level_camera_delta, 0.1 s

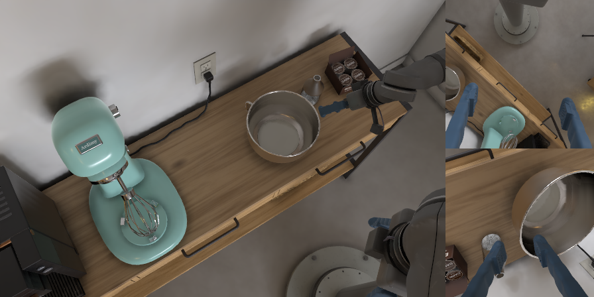R 330 1061 572, -43 88 22, -85 -30 -43, 44. L 233 649 73, 0 100 0, -38 0 -93, 124. Camera 1255, 1 92 39, 100 -1 0

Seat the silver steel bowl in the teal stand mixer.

R501507500500501501500 L500500500
